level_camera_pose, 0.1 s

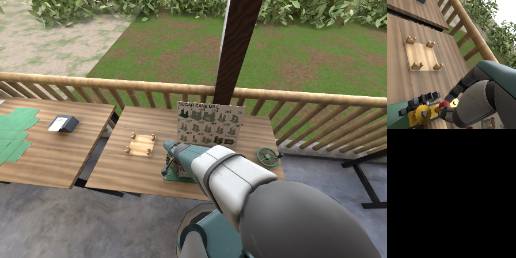R -109 640 259, 0 100 0, -56 -1 83, 3, tips 15 33 124, 16 59 125, 7 45 63. Base. Head 60 57. Camera 1628, 0 84 54, 100 0 0
R473660315500600500444499583003t500500500i500500500m500500500 B500500500 E500500

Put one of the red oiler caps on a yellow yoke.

R473661315500600500444499583000t501507498i501493498
